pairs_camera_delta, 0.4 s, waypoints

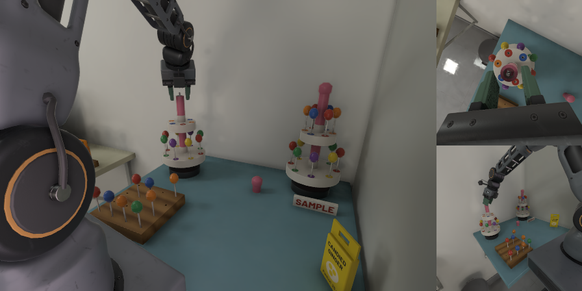R -123 -165 713, -9 63 77, 98 -8 17, 38. Base. Camera 385, -1 -93 -36

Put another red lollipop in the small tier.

position x=-2 y=-20 z=-46 rotation rx=-2.9 ry=-6.3 rz=-3.2 grip=-6 | base forward=+0 left=+0 turn_left=+0.0
